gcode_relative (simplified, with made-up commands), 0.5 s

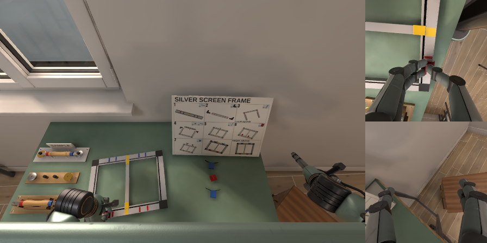R 336 -485 153, 50 -46 -73, -77 -63 -13, 126, tips 0 -75 146, 12 74 147, -12 74 147. L 203 297 45, 0 0 -100, -98 -18 0, 0, tips 0 8 145, 12 -6 146, -12 -7 146. Base. Head 0 56. Camera 121 -1 801, 56 0 -83, 0 -100 0

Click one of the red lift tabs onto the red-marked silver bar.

T1 G91 G1 X-0.4 Y-0.1 Z0.1
T2 G91 G1 X-4.4 Y-0.2 Z-4.6 A0.9 B-6.6 C0.4 S0.0
